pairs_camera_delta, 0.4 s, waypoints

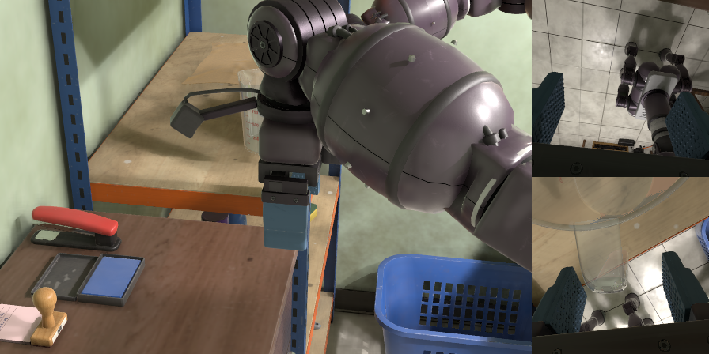R 98 -124 1594, -33 73 60, 50 -41 76, 71. L 27 29 797, 0 88 48, 17 -47 87, 94. Camera 1691, 0 -88 -47

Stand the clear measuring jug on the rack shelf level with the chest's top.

R: position x=+64 y=-12 z=-31 rotation rx=+0.0 ry=+0.0 rz=+0.1 grip=+19 | L: position x=+0 y=+0 z=+0
